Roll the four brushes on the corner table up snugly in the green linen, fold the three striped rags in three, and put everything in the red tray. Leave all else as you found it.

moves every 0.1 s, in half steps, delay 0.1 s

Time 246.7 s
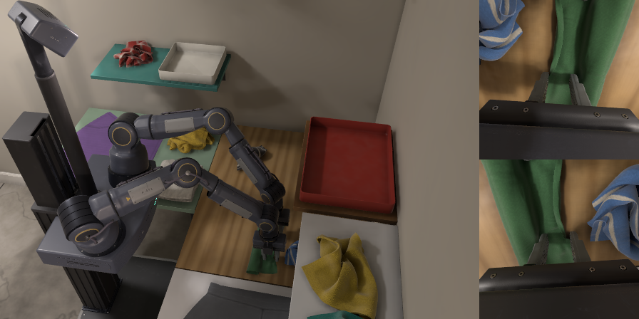C544 R516848478508600498598492479034e446749492 L521848506507600498402507521033e470743550

hold
R497492499 L498492501
R497480499 L497480499
R497472499 L497472499
R496468498501502497500 L496472498499500498493
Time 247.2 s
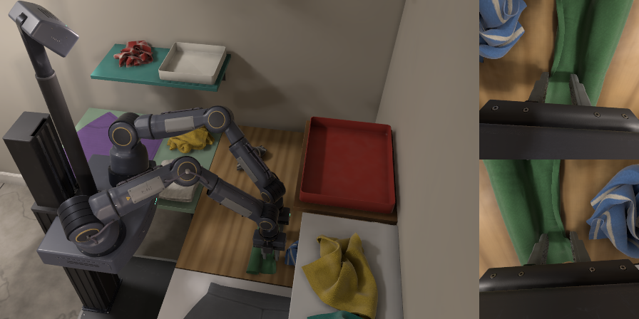C544 R516846478508600498597492479034e446747493 L521846506507600498402507521033e470742550

R487466487502506499500 L495482499
R481464476500512500504 L491490496502500499486
R477464470501516502500 L489494493
R475464471501516502506e494464494 L489492493500500500493
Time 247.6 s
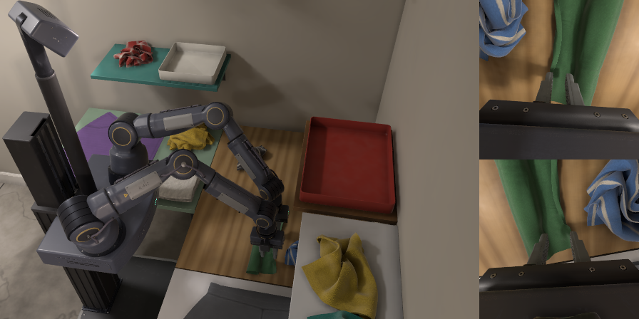C544 R514839475508600498596492473034e444741494 L520843506508600499403508521019e469738550

R475464471501516502500e493464492 L489492493
R475464471499516503505e492468495 L488492491500500500497
R473462472499518503500 L489498486
R471458475501518502500 L489502481
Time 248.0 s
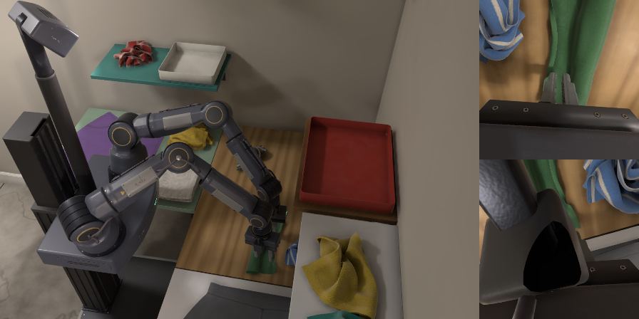C544 R509832469506600497592493462042e442733493 L518842504508600499403508521009e469737550

R468458478501520502500 L489506478
R469458476501522502500 L491504477
R469458476501522502500 L491504477
R468458475501520502503 L488504477500500500491
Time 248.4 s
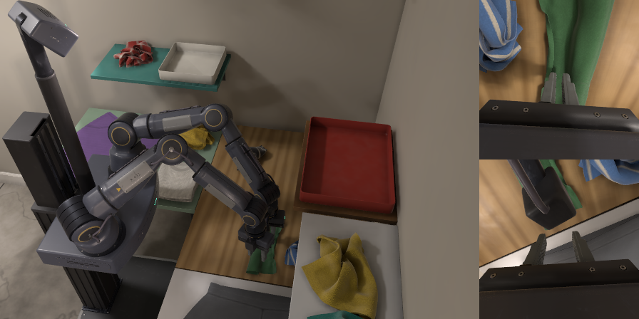C544 R503823464505600497585494448042e439725493 L516843499508600499403508521009e469737547

R468458475501520502500 L489504478
R467458476502522503506 L489506478
R465454477502524503500 L492508484
R461450479501526502500 L495510489
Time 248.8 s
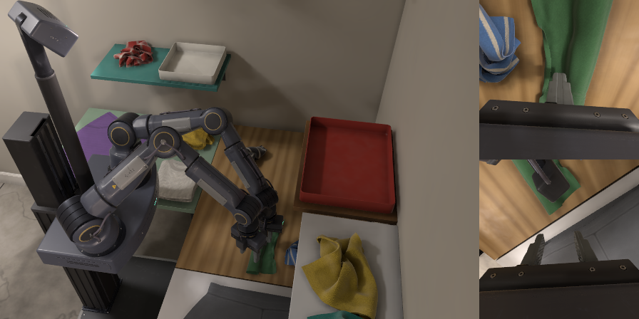C544 R496814459503600498576496435048e435718493 L515844495508600499402508521000e469738543

R457446479501528502500 L496510493
R457446479501528502500 L497510495
R461452482502526503500 L498510497
R464456487502522503503 L499510498
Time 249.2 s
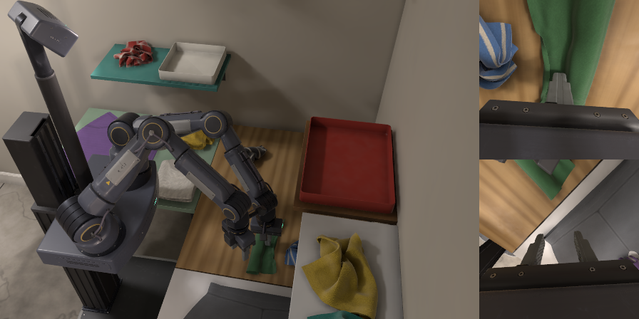C544 R488803454502600499561498421048e429710494 L514847493508600499402508521000e469740541

R465458489501520502500 L499508498
R466458490501520502500 L498508501
R469462491501518502500
R473466493500516500500 L498502501500500500510
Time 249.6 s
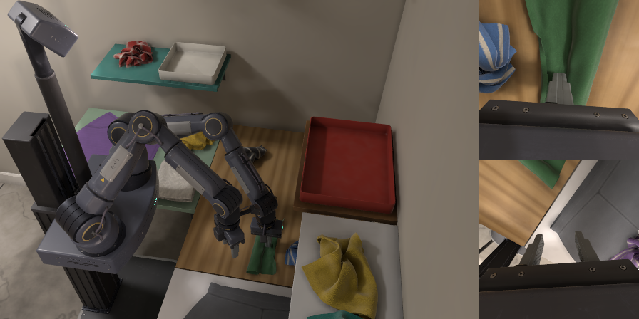C544 R481794452500600500548500412051e423705495 L514849493508600499403508521000e469742541

R479476496500510500500 L500502500500500500507
R484482496500506500500 L500502500500500500509
R486486497500504500500 L503502501
R486488499500504500500 L504500500500500500513
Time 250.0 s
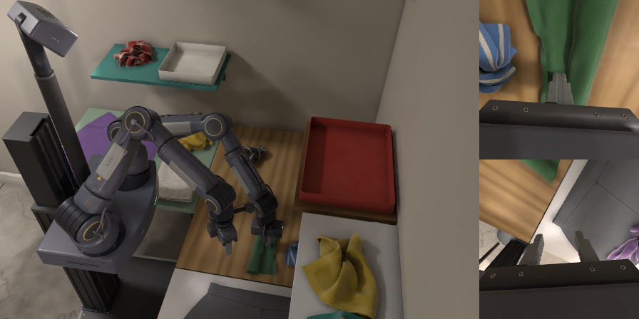C544 R477789451501600500542500409051e419701495 L515849493508600498403508521000e469742541

R486488499500504500500 L502502499
R487488498500504500500 L502502499500500500505
R493492500 L502502499
L502502499499500498504
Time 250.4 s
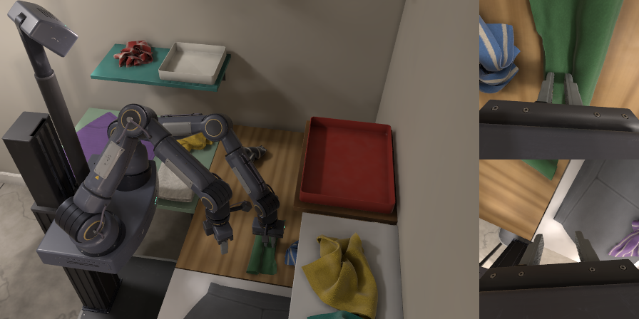C544 R475787451501600500539500408051e417700496 L516849493507600498402507521016e469743540

L504502500
R497500499 L504502500500500500504
hold
L502502499502500499503
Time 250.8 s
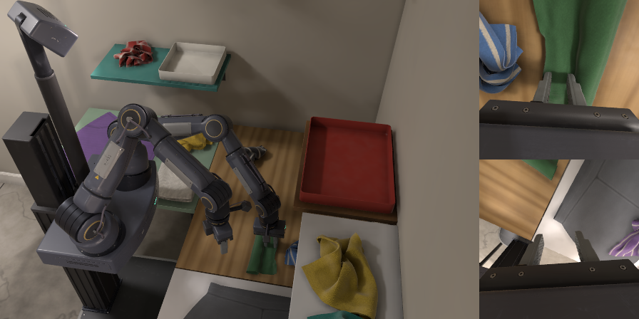C544 R474787451500600500539500408051e417700496 L517848493507600498402507521024e469744540

L502502499
L502502499499500498504
L503502498
L503502498499500498503
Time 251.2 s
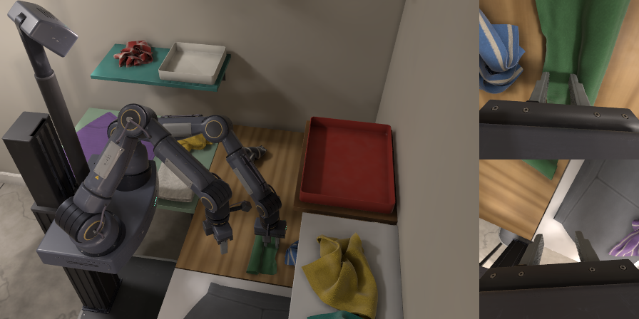C544 R474787451500600500539500408051e417700496 L518848493508600498403508521031e469744540

L503502498
L502502499
hold
hold
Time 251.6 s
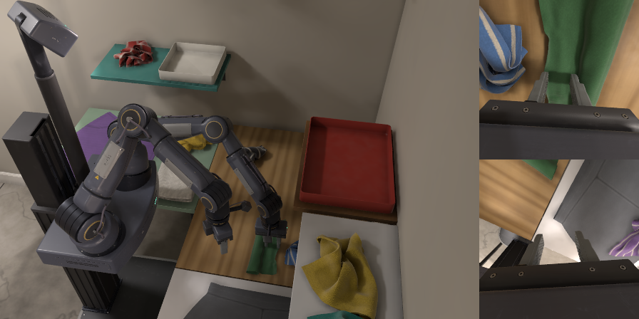C544 R474787451500600500539500408051e417700496 L518848492508600498403508521034e469744540

hold
L500490500500500500500
L498480501
L497472499500500500500e500488507
L495472499501500502508e500492507
L492476502
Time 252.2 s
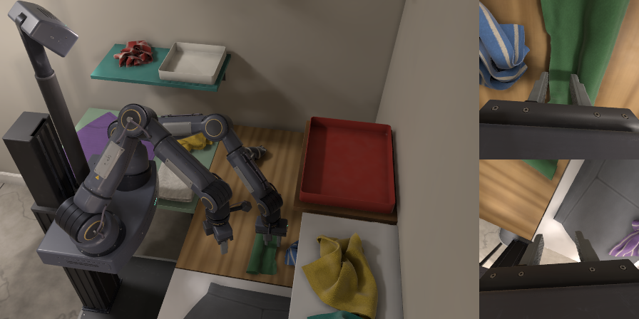C544 R475787451500600500539500408051e417700496 L518845492507600498403507521034e469743541

L483484503500500500515
L475488506
L469490507500500500513
L465496507
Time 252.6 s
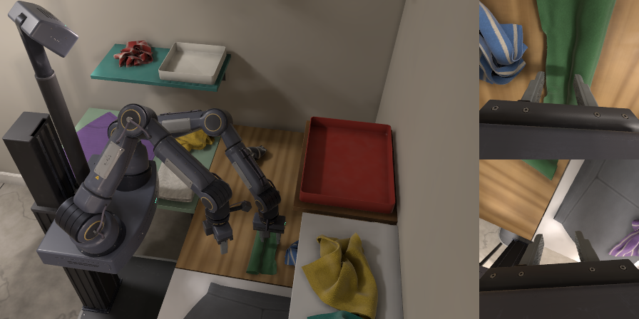C544 R475787451500600500539500408051e417700496 L516842493507600499402507521049e469738543

L464504506501500502504
L466510506
L475512506
L485512502
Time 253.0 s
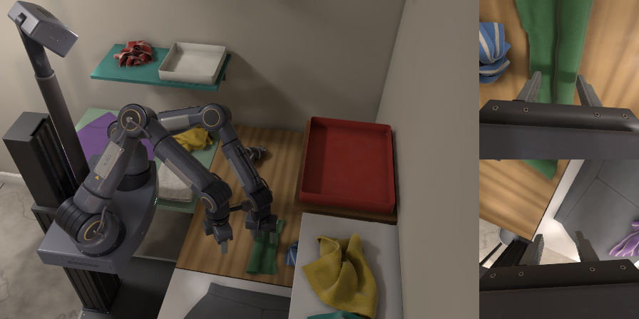C544 R475787451500600500539500408051e417700496 L509842494506600499402506521057e468734544

L494514501
L497516499
L498518501
L498514501
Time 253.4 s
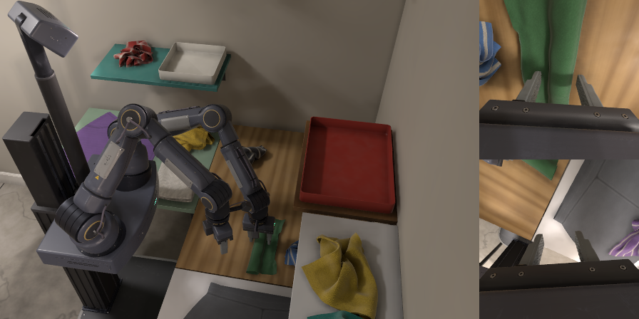C544 R475787451500600500539500408051e417700496 L507846495506600499402506521057e468736543

L498512501
hold
L499502498
hold
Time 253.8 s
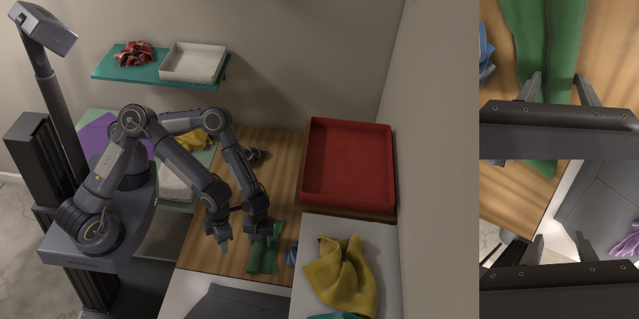C544 R475787451500600500539500408051e417700496 L507848495506600499402506521057e469738543

hold
L497498499499500498497
hold
L498498501
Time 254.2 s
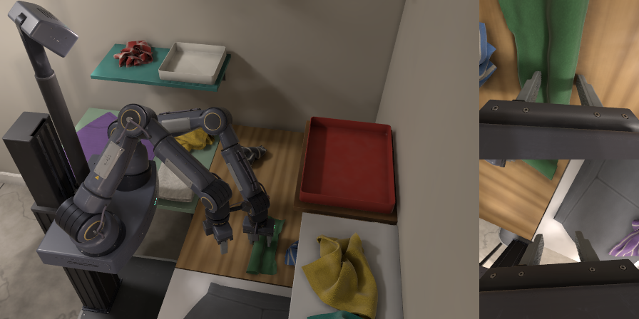C544 R475787451500600500539500408051e417700496 L507848495506600499402506521057e469738543

hold
L498498501500500500497
hold
L497498499500500500497
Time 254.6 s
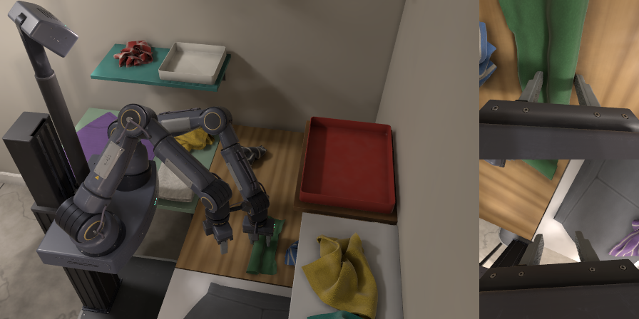C544 R475787451500600500539500408051e417700496 L507848495507600499402507521052e469737543

hold
L497500499500500500497
hold
L500498500500500500497
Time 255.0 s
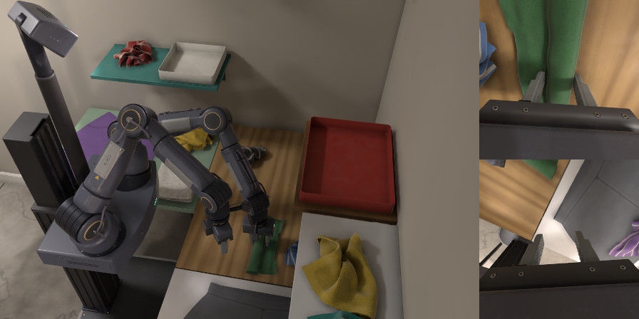C544 R475787451500600500539500408051e417700496 L507848495506600499402507521046e469737543

L500498500
L497498499500500500497
hold
L498498501500500500497
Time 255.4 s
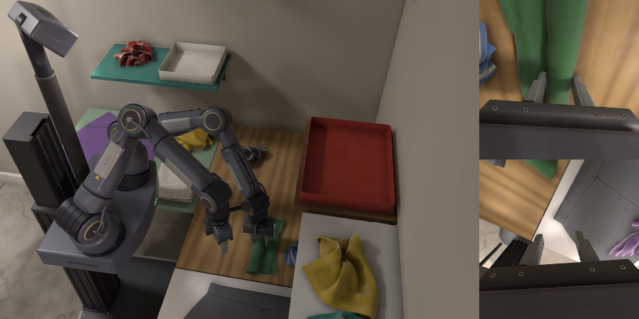C544 R475787451500600500539500408051e417700496 L507849495506600499402506521040e469738543

hold
L500498500500500500497
L499498498
L497500499500500500497
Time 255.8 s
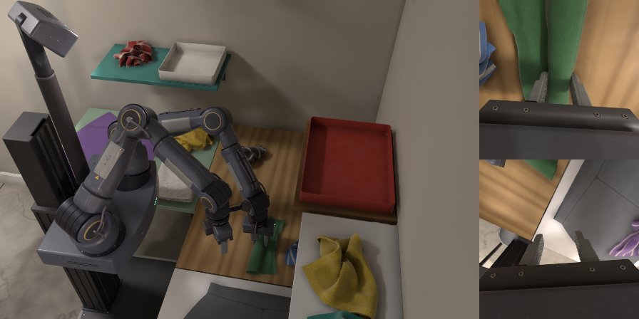C544 R475787451500600500539500408051e417700496 L507848495506600499402506521034e469738543

hold
L498500501500500500497
hold
L497500499500500500497
